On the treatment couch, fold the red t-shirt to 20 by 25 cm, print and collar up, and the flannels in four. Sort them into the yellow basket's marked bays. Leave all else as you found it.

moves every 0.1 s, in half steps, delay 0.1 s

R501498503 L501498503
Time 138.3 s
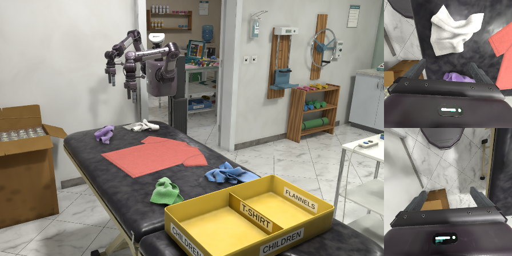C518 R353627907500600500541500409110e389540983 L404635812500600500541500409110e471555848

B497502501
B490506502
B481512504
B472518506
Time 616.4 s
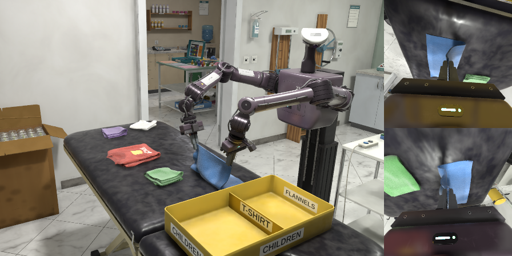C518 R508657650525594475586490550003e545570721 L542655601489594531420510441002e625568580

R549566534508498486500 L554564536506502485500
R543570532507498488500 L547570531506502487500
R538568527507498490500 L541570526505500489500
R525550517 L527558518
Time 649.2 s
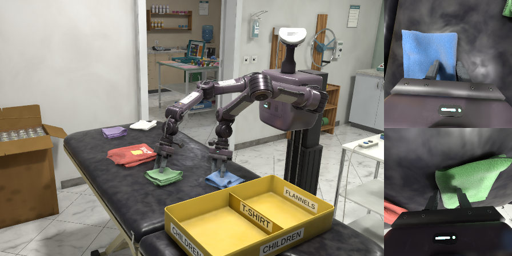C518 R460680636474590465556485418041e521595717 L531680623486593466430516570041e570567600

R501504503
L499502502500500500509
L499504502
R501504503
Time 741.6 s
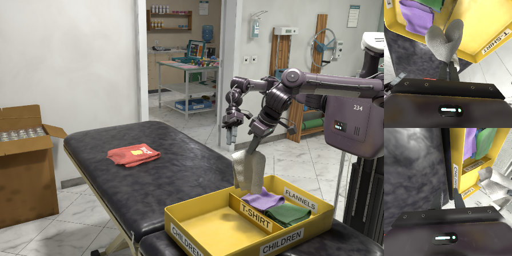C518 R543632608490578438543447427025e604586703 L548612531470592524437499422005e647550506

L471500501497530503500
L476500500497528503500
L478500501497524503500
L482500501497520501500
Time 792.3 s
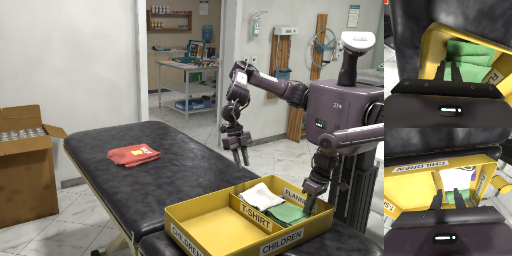C518 R550640562525594478585490552027e558560649 L606672532480598501429487431014e665569483

hold
L502500501500500500494
L502500501500500500494
hold
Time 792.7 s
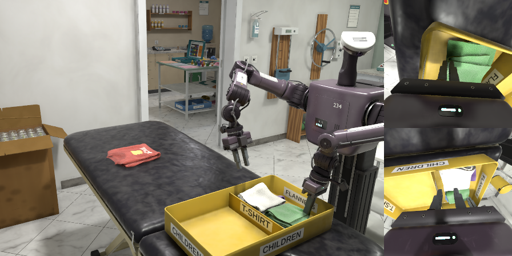C518 R550640562525594477585490552027e558560649 L606672532480598502429487431004e665569483

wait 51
L498492499
L495486496
L494484493
L496486494
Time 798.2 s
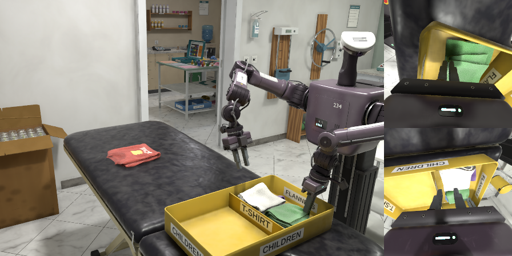C518 R550640562525594477585490552027e558560649 L605670531481598502429487431004e665569483

L499492497
hold
hold
L503498497
L508496492
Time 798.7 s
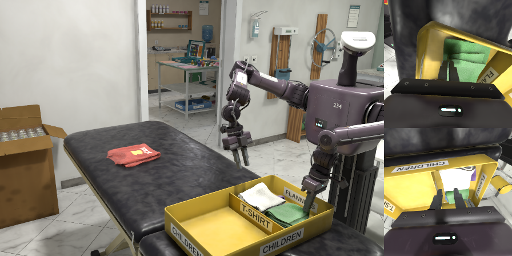C518 R550640562525594477585490552027e558560649 L605669530481598502429487431004e666568483

L512494488
L514496487
L515498485
L513500484e523516492
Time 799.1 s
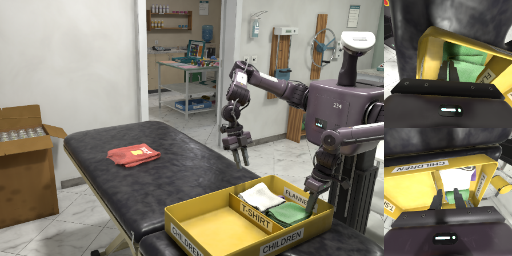C518 R550640562525594477585490552027e558560649 L607668528481598502429487431004e670569482

L513502484e526524490
L514504487e523520492
L511504490
L509504493
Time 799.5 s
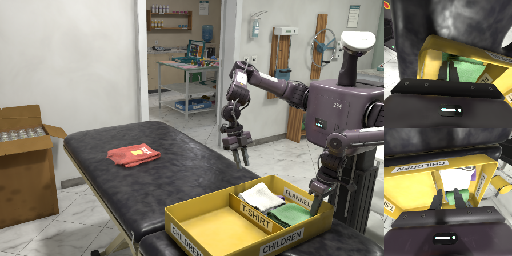C518 R550640562525594477585490552027e558560649 L610669524480598502429487431004e676572480

hold
hold
hold
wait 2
L502504501
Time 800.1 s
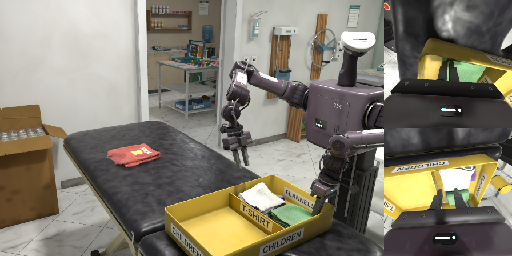C518 R550640562525594478585490552027e558560649 L611670523481598502429487431004e678573480

L502506501
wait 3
L501500503500500500521
hold
hold
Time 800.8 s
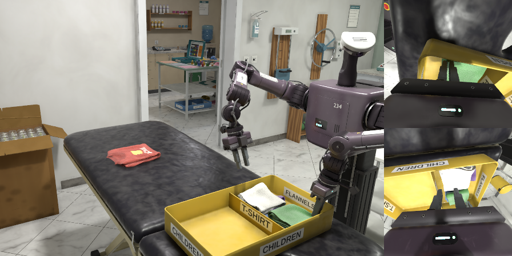C518 R550640562525594478585490552027e558560649 L611671523481598502429487431004e678574479

hold
hold
hold
hold
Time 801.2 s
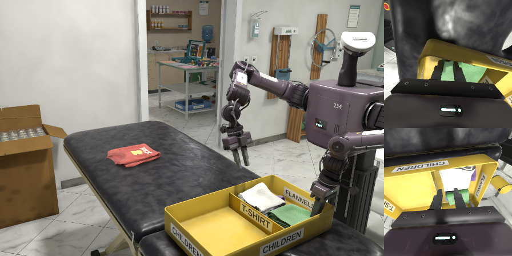C518 R550640562525594478585490552027e558560649 L611671523481598502429487431025e678574479

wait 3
L506480501
L511460500
L511448500
L506442502
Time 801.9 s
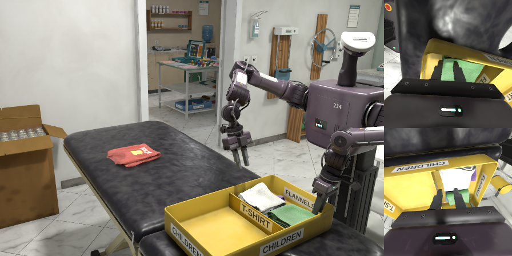C518 R550640562525594478585490552027e558560649 L612665523480598502429487431025e680572479

L498442506500502500500
L489444510503504499503
L478448515503506497500e482470507
L470452520505506498506e471466512
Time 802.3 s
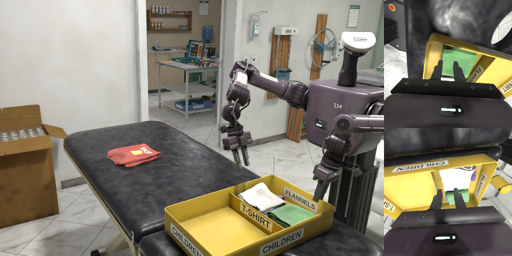C518 R550640562525594478585490552027e558560649 L611653524481598504427488432025e683568480

L458454526507508499500
L450456531507512499503
L441460536507514499500
R501498503 L433464539510514498503
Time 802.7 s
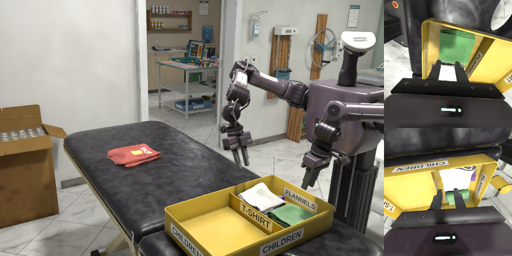C518 R550640562525594478585490552027e558560649 L600643529483598510422493437034e675562483

L431470540510514498500
L432476536509514499500
L443482532509512499500
L455488524507508499500e456492522
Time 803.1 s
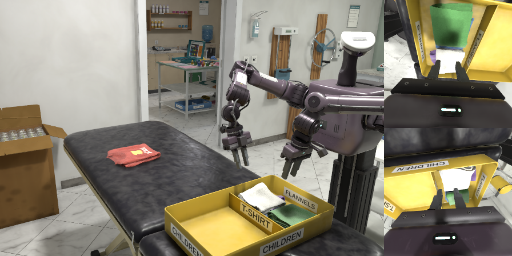C518 R550640562525594478585490552027e558560649 L585637537486597518416498446037e661558488

L477494514
L496498505502502501503
hold
L503498499
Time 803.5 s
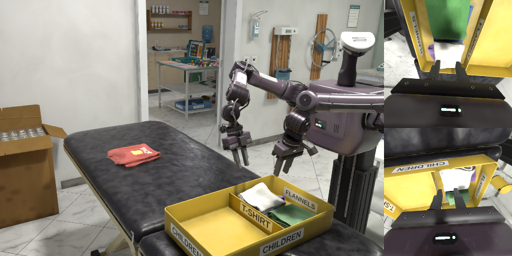C518 R550640562525594477585490552027e558560649 L580636540487597522414500448037e656557491

hold
hold
hold
hold
B500499500
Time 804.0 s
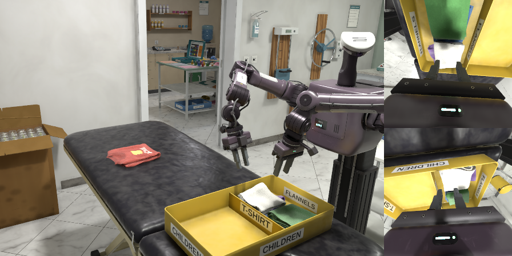C518 R550640562525594477585490552027e558560649 L580636540487597522414500448040e656557491

B500497500
B500493500
B499487500
B499481500
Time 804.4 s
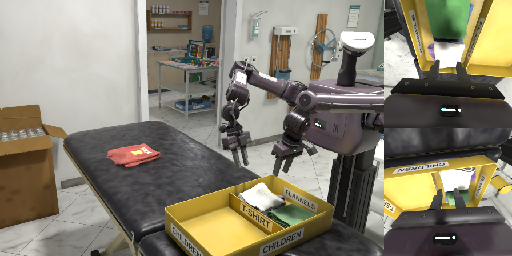C518 R549640563525594478585490552027e557560650 L580636541487597522414500448040e655557492

B499477500
B498472500
B498467500
B498463500
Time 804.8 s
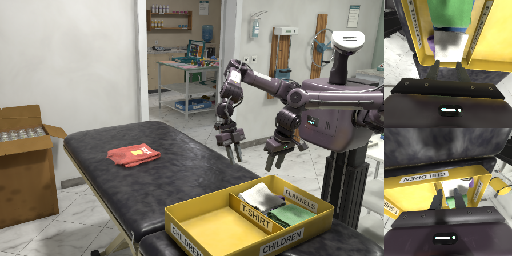C518 R544640573525594478585490552027e552560659 L574636551487597522414500448040e650557501

B498459500
B497455501
B497451501
B497447500
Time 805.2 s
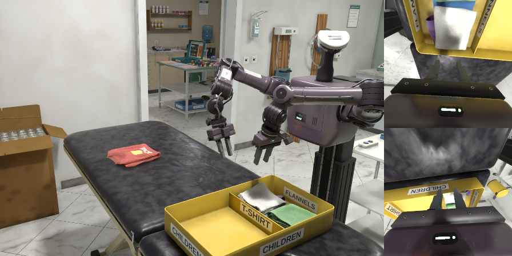C518 R535640590525594478585490552027e544560675 L566636568487597522415500448040e642557517

B497444500
B497442500
B497439500
B496436501
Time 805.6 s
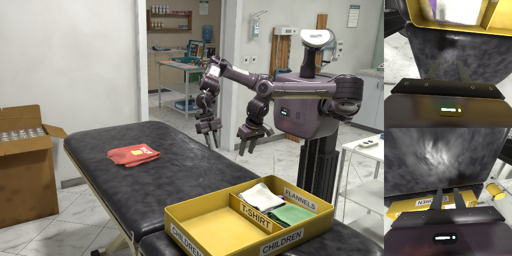C518 R524640612525594478585490552027e533560697 L554636590487597522415500448040e631557539

B496435501
B496434500
B496433500
B496432501
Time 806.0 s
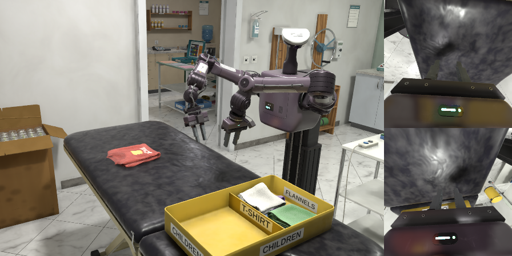C518 R510640638525594478585490552027e519560722 L541636616487597522415500448040e618557564

B497431501
B497432500
B496433500
B496434500
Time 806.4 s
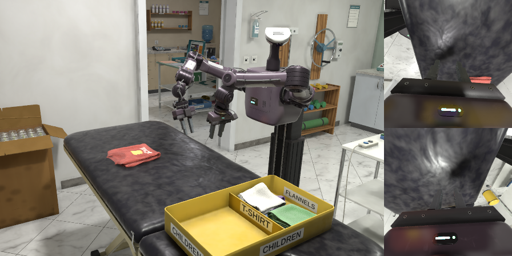C518 R496640665525594478585490552027e505560749 L527636643487597521415500448040e604557591

B496435501
B496437501
B497439500
B497442500
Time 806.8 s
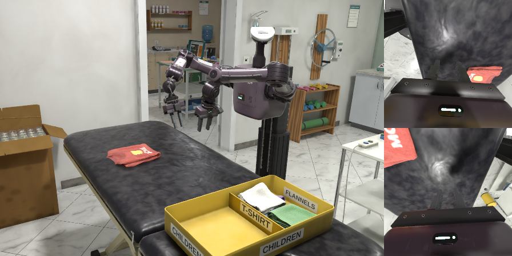C518 R483640690525594478585490552027e492560774 L514636668487597521415500448040e591557617

B497444500
B497447501
B497451501
B497455500
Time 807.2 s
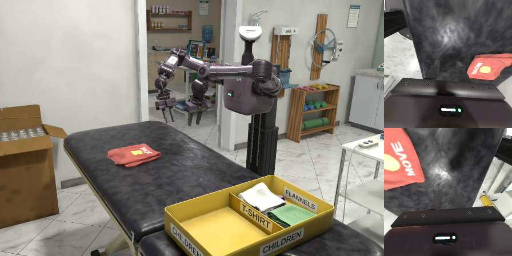C518 R471640712526594478584490552027e480560796 L502636690487597521415500448040e579557639

B498460500
B498464500
B498468500
B499472500
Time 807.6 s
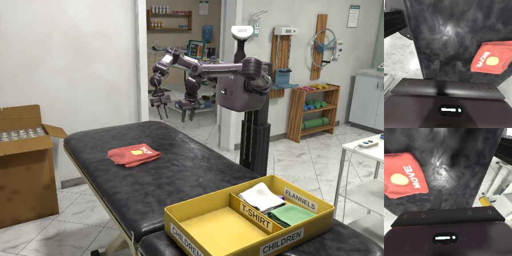C518 R463640727525594478585490552027e471560813 L494636705487597521415500448040e571557655

B499477501
B499482501
B499488500
B500493500
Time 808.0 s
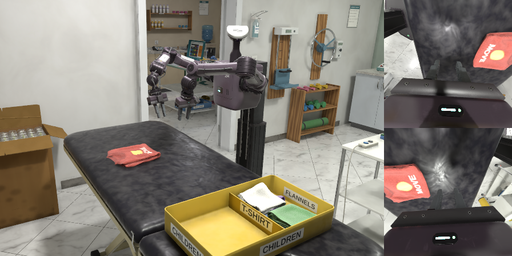C518 R459640736526594478584490553027e466560822 L490636714487597521415500447040e566557665

hold
hold
hold
hold
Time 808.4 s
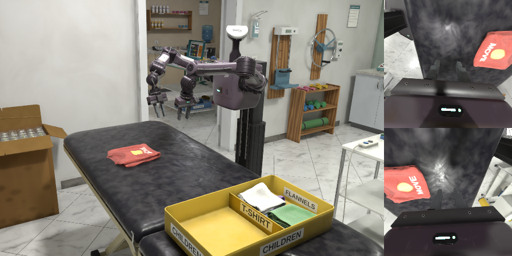C518 R459640736525594478584490553027e465560823 L489636714487597521415500447040e565557666

hold
R491508496499500502503 L486510492
R481518489497500501507 L470522478502500501503
R469530482497500503500 L456534466504500502500
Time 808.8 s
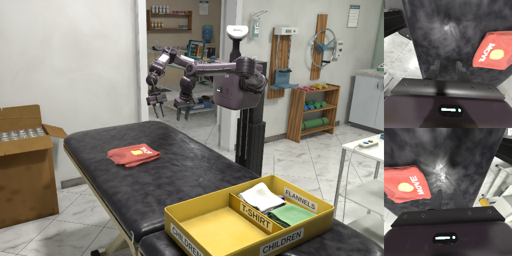C518 R457641735525594477584490553027e465560823 L487638713487597522415500447040e564557666

R461536479496502505511 L445542457505500504500
R459536478496502505500 L441544455505502504500
R459536478496500505504 L441544455503502503500
R459536478496502505500 L440542457503500503500e454522521
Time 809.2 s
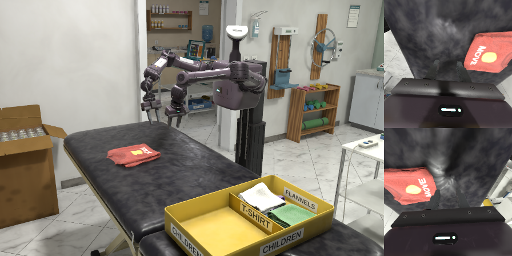C518 R448649730522594475585494552043e464565818 L475647703485596525414501448043e558563667

R459536478496502505504 L440542457503500503504
R459536478496500505500 L441542455503500503500
R461536479496502505500 L444542458505500504500
R470528483 L456532466
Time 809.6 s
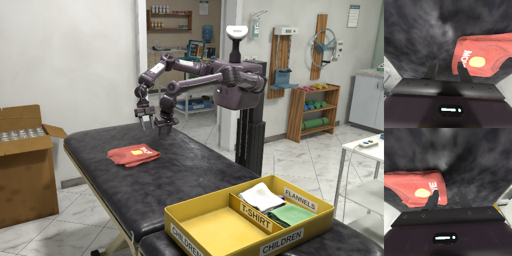C518 R439658725519594472585498552046e464570810 L461657693484595528414501448047e548569672

R481518489498500504500 L470522478501500503500
R493506497 L489508491
L500500500
hold
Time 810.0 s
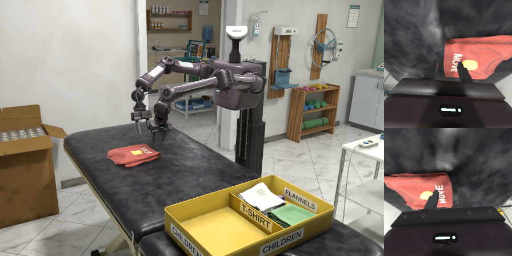C518 R434661723518594471586500552046e464573806 L455661689483594529414500449047e542574676

hold
hold
hold
R502502501 L504500500
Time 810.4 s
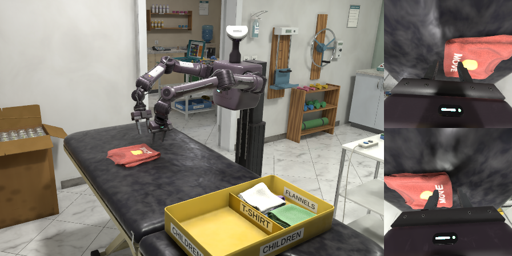C518 R434661723518594471586500552046e464573806 L455661689483594529414500449047e542574676

hold
R502500501
hold
R502498501
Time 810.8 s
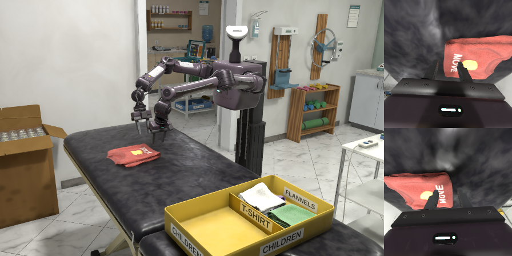C518 R434662723518594471586500552046e464574805 L455661689483594529414500449047e542574676

hold
R504510495497500501500 L500512500499500502500
R507532483497498503500 L499534497498498506500
R507550479498498506500 L499550497498496506500
R506554481498498506500 L499554497498498504500
